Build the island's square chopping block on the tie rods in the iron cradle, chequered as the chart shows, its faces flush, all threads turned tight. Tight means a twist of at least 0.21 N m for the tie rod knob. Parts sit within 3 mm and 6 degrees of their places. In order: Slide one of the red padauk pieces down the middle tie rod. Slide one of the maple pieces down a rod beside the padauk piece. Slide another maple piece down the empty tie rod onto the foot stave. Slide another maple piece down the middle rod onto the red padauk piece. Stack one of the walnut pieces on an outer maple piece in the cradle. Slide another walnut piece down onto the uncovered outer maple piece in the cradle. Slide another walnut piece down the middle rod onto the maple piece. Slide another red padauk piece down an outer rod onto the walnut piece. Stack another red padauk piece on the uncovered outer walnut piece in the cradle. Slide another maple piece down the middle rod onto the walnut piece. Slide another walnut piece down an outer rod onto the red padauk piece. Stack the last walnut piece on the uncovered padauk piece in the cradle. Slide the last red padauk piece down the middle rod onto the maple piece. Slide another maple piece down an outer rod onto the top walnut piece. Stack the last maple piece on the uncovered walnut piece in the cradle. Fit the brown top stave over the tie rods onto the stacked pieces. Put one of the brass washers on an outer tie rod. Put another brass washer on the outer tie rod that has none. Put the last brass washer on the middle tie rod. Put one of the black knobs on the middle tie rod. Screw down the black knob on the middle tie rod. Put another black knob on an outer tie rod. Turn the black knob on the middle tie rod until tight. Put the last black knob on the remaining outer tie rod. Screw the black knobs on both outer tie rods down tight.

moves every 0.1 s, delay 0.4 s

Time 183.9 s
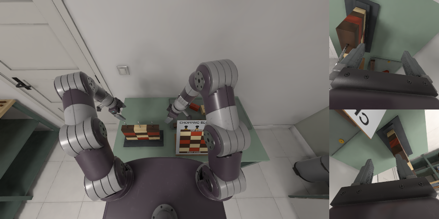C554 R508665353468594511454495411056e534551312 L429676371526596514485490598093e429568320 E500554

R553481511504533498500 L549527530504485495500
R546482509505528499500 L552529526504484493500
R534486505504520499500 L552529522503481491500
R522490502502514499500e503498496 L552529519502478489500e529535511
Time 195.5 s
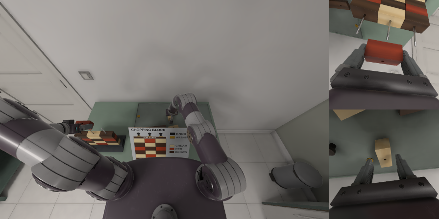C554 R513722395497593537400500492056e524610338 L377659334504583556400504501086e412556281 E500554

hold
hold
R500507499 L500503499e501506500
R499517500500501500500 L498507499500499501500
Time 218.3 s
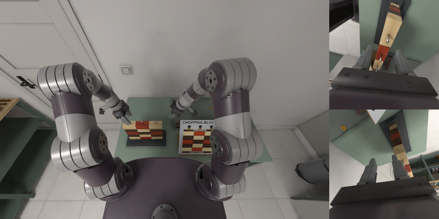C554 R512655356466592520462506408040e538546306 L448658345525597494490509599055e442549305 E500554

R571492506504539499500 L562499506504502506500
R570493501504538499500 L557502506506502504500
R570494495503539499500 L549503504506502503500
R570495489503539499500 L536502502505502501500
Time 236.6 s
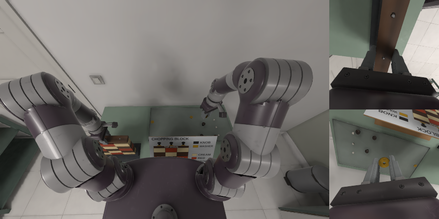C554 R559646342500600499410500457027e551539294 L414668317499600497501497400040e431548293 E500554

hold
hold
hold
hold
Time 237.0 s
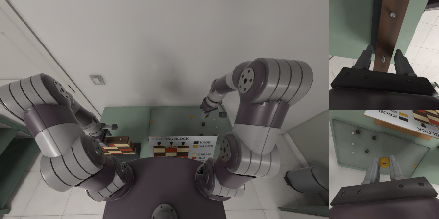C554 R559646342500600499410500457027e551539294 L414671316500600500501500400056e428549293 E500554

L501480499
L501463502
L503464518499500499500
L507474536498501498484
L511489552498501498500
L515501562498501499500
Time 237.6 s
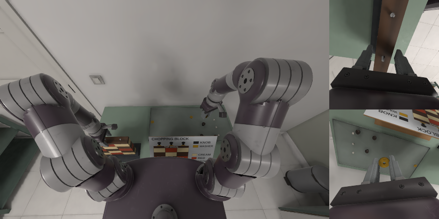C554 R559646342500600499410500457027e551539294 L414670316500600500501500400056e430547291 E500554

L520511563498501499500
L524517559499501499500
L529521554
L533525550501500500500
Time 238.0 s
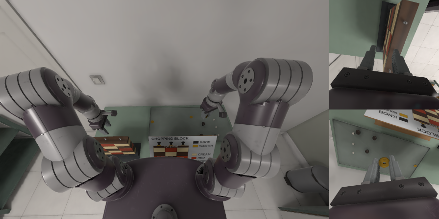C554 R559646343500600500410500457027e551539295 L416657328501600498500498400042e434544294 E500554

L536531545
L538535541502500501500
L539540535
L540543530503500500500
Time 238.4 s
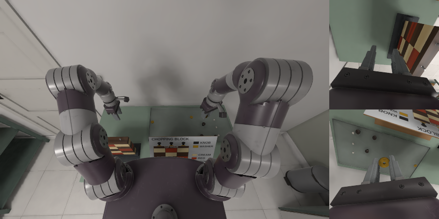C554 R559646342500600499410500457027e551539294 L425662353502600494499494400040e437556312 E500554

L541546523503500500500
L541549517503500500500
L540552511503499500500
L538553505504499500500
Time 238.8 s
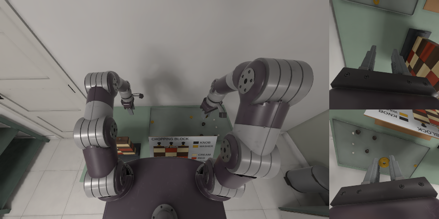C554 R559646342500600500410500457027e551539294 L443679374501600494499494400040e446573328 E500554

L532550501
L525545499
L516534498502500500500
L509522498
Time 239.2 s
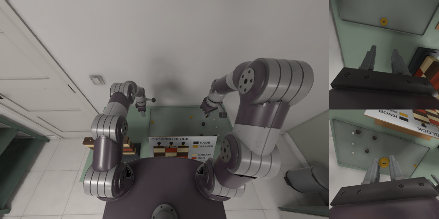C554 R559646342500600500410500457027e551539293 L461701382500600496500496400040e456593336 E500554

L504511498502500499500
hold
hold
hold
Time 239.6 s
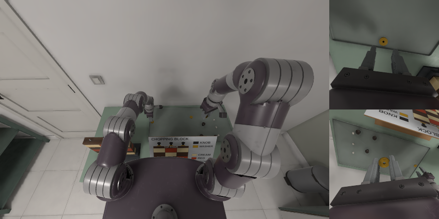C554 R558646342500600500410500457027e550539293 L472720382499600498500498400040e463611337 E500554

L499505500
L498511501
L498519500
L499523500
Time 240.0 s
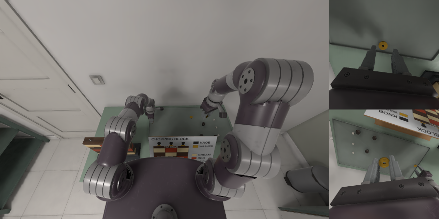C554 R559646342500600499410500457027e551539294 L473723382500600500500500400040e464613337 E500554

L500518499
L500509499
L500504499
L500502499
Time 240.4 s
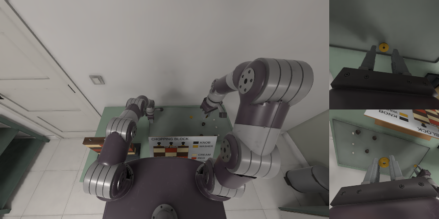C554 R558646342500600500410500457027e550539294 L473726383500600500500500400040e463619337 E500554

hold
hold
L499499499500500500460
hold
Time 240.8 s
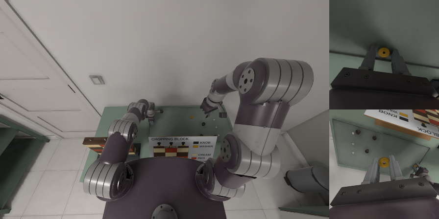C554 R559646342500600499410500457027e551539293 L473734383500600500500500400040e463625336 E500554

hold
L500499499
hold
hold
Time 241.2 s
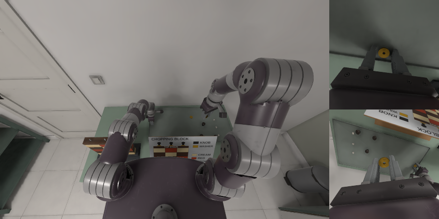C554 R559646342500600499410500457027e550539294 L473734383500600500500500400033e463625336 E500554

L500480499
R496500499 L498460497
R481500496 L491452490497504499500
R463501493499500500500 L483453481494510499500
R446502490498500500500 L474454470492516497500
R436504488497500500500 L467455461491519496500
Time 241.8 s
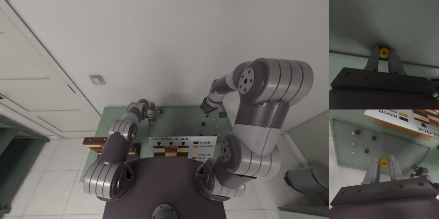C554 R559646342500600499410500457027e551539293 L473733382500600500500500400026e464622336 E500554

R432506487498500500500 L467456456491522495500
R433507486499499500500 L469457454492523495500
R434508486499499500500 L472456453494524494500
R434508485 L475454453496524494500
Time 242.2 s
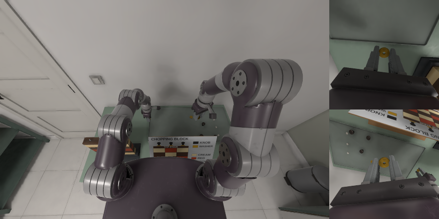C554 R544647340501600498409500458027e544539293 L466711376502600495486495401026e458599336 E500554

R434506484501500502500 L477453454499524495500
R435505484502500503500 L478453456501524496500
R441502485502500503500 L478452458504523498500
R449500486502500503500 L478451460507522500500
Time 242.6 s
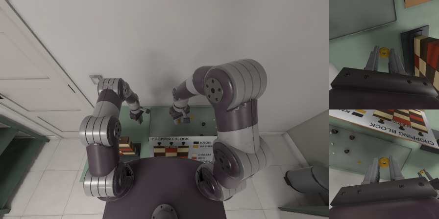C554 R516650335504600495410502457027e531541295 L452692357506599485453489412026e449577328 E500554

R463499488502500503500 L480455465508520502500
R477499492502500503500 L483461472507517504500
R490499497 L487471480506512504500
R498499499 L492481487504508502500
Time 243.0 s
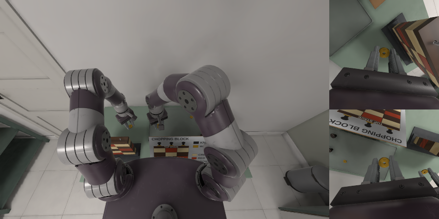C554 R488653329503600498410502457027e517545294 L442672339507599487425496434026e443556310 E500554

L496490494
L499497498500501501500
R500500500
hold
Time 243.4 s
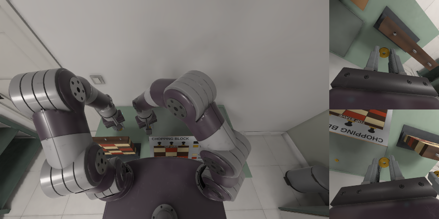C554 R476653326501600500410501457027e512547293 L434656329502600497412500453026e444542289 E500554

hold
hold
R502499499 L502498499
R503499499
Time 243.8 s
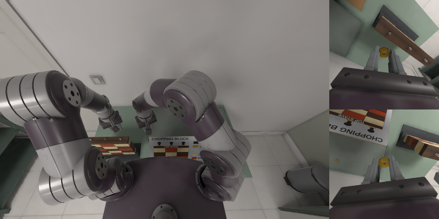C554 R476653326500600500410500457027e512547292 L432653326500600500410500457026e444540285 E500554

hold
hold
hold
B499503500
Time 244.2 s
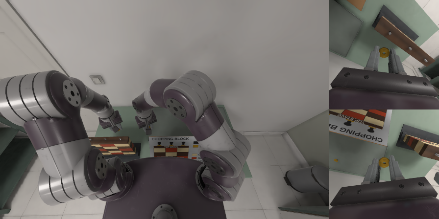C554 R476653326500600500410500457027e512547292 L433653326500600500410500457026e444540285 E500554

B497513500
B495527500
B492540500
B490549501
B489553501
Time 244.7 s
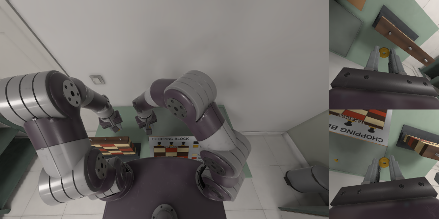C554 R476653326500600500410500457027e512547292 L432653326500600500410500457026e444540285 E500554

B489554501
B490550501
B492542500
B494530500
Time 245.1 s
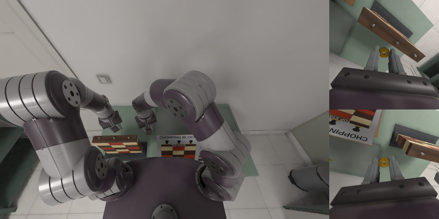C554 R475653326499600500410499457027e506547291 L431652326499600500410499457026e439540284 E500554

L505498500 B496516500
hold
hold
hold
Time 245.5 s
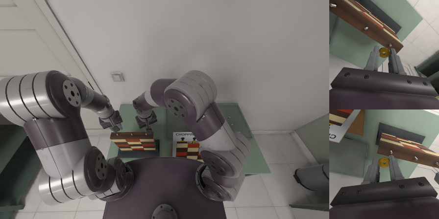C554 R477653326500600500410500457027e514547293 L434653326500600500410500457026e446540285 E500554

hold
hold
hold
hold
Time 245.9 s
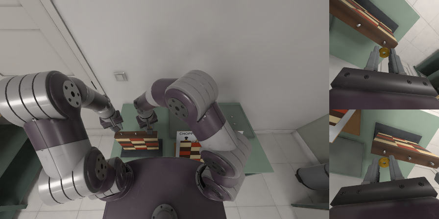C554 R477653326500600500410500457027e513546292 L434652326500600500410500457026e445540285 E500554

hold
hold
hold
hold
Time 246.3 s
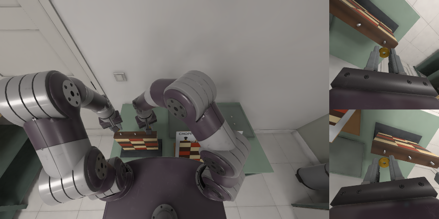C554 R476653326500600500410500457027e513547292 L433653326500600500410500457026e445540285 E500554

hold
hold
hold
R501507498 L501507498
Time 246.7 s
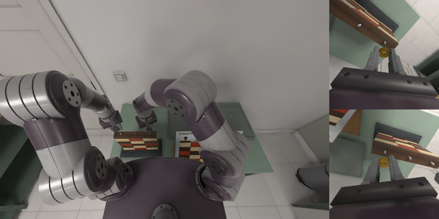C554 R476653326500600500410500457027e512547292 L433652326500600500410500457026e444540285 E500554

R501515497 L501515497
R500514498 L501514497
R500509498 L500509498
R501504498 L501504498
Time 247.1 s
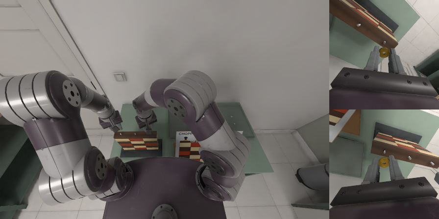C554 R476653326500600500410500457027e512547292 L433652326500600500410500457026e445540285 E500554

hold
hold
hold
R502506497 L502506498
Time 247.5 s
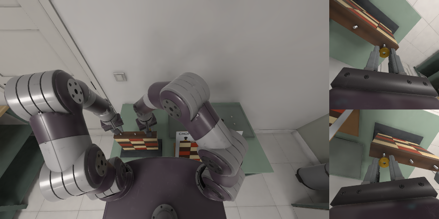C554 R476658325500600500410500457027e510549294 L432658325500600500410500457026e443542289 E500554

R503513495 L502513497
R502511496 L502511498
R501505498 L501505499
R501504499 L501504499
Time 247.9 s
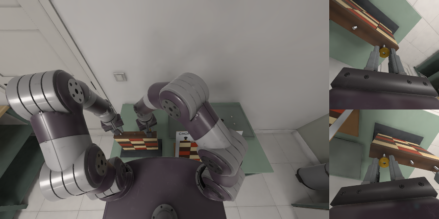C554 R476659325500600500410500457027e510550294 L432659325500600500410500457026e443543289 E500554

R502505499 L502505498
R501503499
L501500499
hold
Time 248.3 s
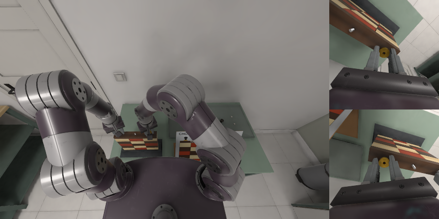C554 R476663324500600500410500457027e508552295 L433663324500600500410500457026e442545292 E500554

hold
R502503498 L501502499
R502506499 L501505499
R501506499 L501505500
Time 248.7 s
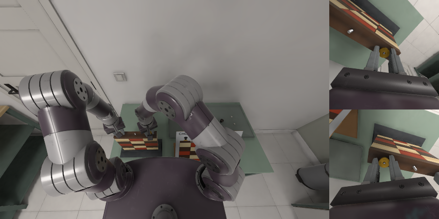C554 R476665324500600500410500457027e507552296 L433665324500600500410500457026e442546293 E500554

R501504499499500500513 L501504499500500500514
hold
hold
L502499499
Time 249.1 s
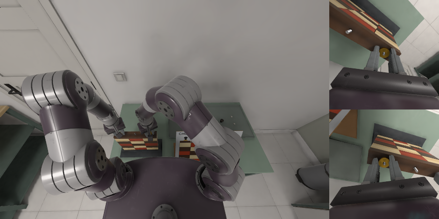C554 R476667324500600500410500457027e507553296 L433667324500600500410500457026e442547294 E500554

hold
hold
R501500499
hold
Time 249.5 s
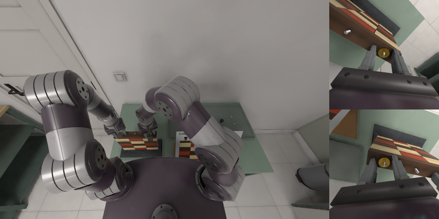C554 R476668324500600499410500457040e506554297 L433668324500600500410500457040e441547295 E500554

hold
R501480499 L501480499
R504462498501500501504 L502463502500501500500
R520460496502499503500 L511471517501506499500
R538467496502499504500 L521489535500511499500
R554478503502504505500 L528509548499514499500
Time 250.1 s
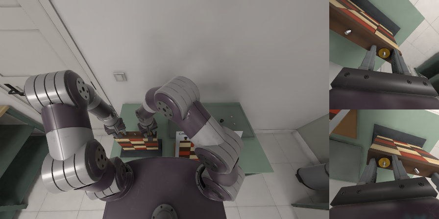C554 R477667324500600499410500457040e506554297 L433667324500600499410500457040e441547295 E500554

R563488511502510504500 L533524552499516498500
R566493515502515503500 L536533549500517498500
R568496513501519501500 L538537543500516499500
R569499507500521498500 L541539536501516499500
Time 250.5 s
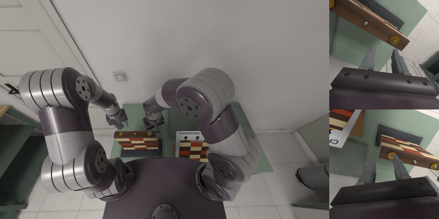C554 R487651324495600503410496457044e519543290 L439658336501600500405501468040e445543294 E500554

R569502500499520496500 L543541531501516499500
R562505492497515495500 L543543526501516499500
R552508486495509494500 L544545523501516499500
R537508487496505494500 L545547520501516499500
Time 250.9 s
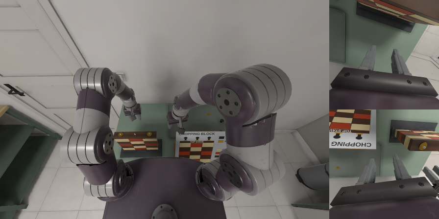C554 R512649328490599506403492476044e535538284 L452671353502600497401501489040e451557312 E500554

R523506489497503495500 L545547517501515499500
R511502493 L546546514502515499500
L547545511503516499500
L544541508503515500500
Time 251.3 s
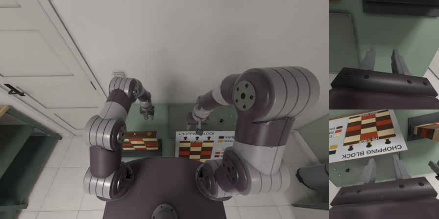C554 R538651326496600503400496498044e543537284 L471690365501600496401502513040e462576327 E500554

R500500499 L538535506504513499500
R500500499 L529525504503510499500
L519516502502506499500
L509508501502503499500
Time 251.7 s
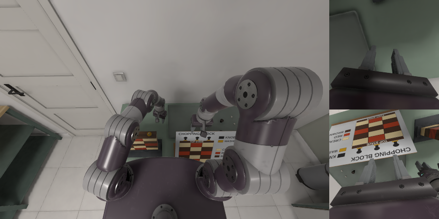C554 R544653323500600501400500501044e545537284 L494713372500600496408501538040e475599332 E500554

hold
L500499499
hold
hold
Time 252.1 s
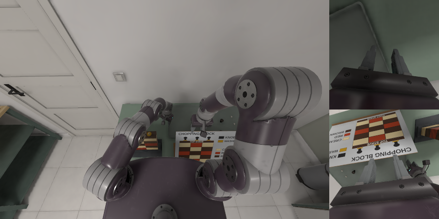C554 R544653323500600501400500501044e544537285 L504723373499600499413500550040e483614331 E500554

hold
R498499499 L499499500
R497499499 L497499500
hold
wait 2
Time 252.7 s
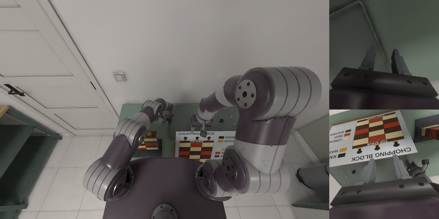C554 R544653323500600501400500501044e545537285 L505723373500600500414500550040e483615331 E500554

B500499500
B502493500
B505485500
B507476500
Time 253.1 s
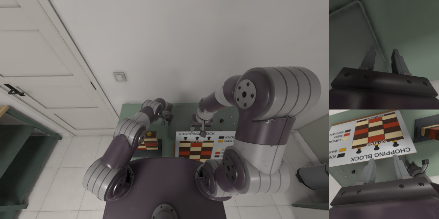C554 R544653323500600501400500501044e545537285 L504723374500600500413500550040e483615331 E500554

B509467500
B512458500
R503500499 B514452499
B516446499
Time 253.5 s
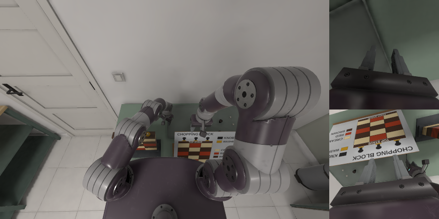C554 R545653324501600501400501501044e545537285 L505723374500600500414500550040e484615331 E500554

B517442499
B518438500
B519435500
B519434499
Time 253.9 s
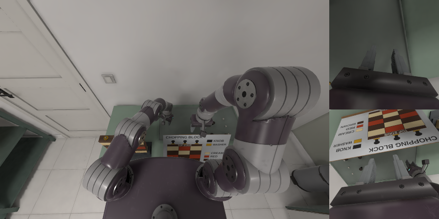C554 R544653324500600501400500501044e542537284 L505723374500600500414500550040e481615330 E500554

B519435499
B518437500
B517440500
B516444499
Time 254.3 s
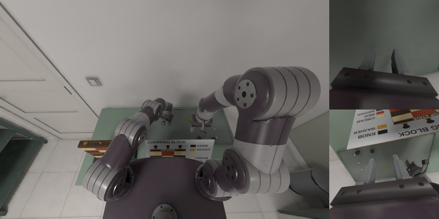C554 R544653323500600501400500501044e541537284 L505723374500600500414500550040e480615330 E500554

B515449499
L498499499 B513455500
B511463500
B509471499
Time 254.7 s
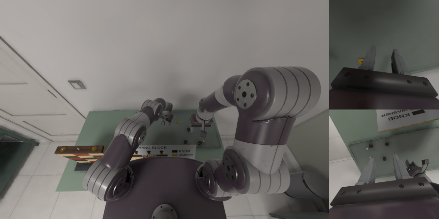C554 R543653323500600500400500501044e541537284 L504723373500600500414500550040e479615330 E500554

B506480499
B503489500
hold
hold
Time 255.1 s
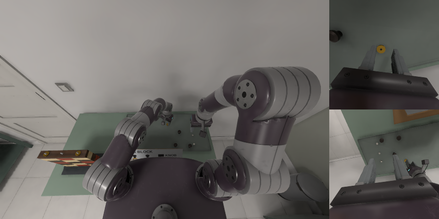C554 R543653323500600500400500501044e541537284 L503723373500600500414500550040e480615330 E500554

hold
hold
hold
hold
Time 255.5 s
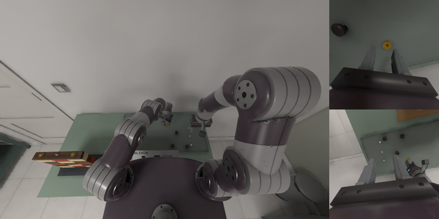C554 R543653323500600500400500501044e543537284 L503723373500600500413500550040e482614330 E500554

hold
hold
hold
hold
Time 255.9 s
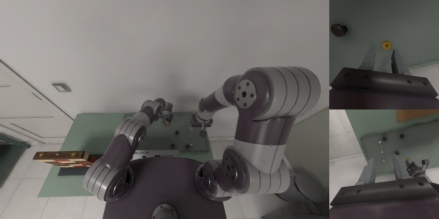C554 R544653323500600500400500501044e544537285 L504723374500600500414500550040e483615331 E500554

hold
hold
hold
R506517503501501497500
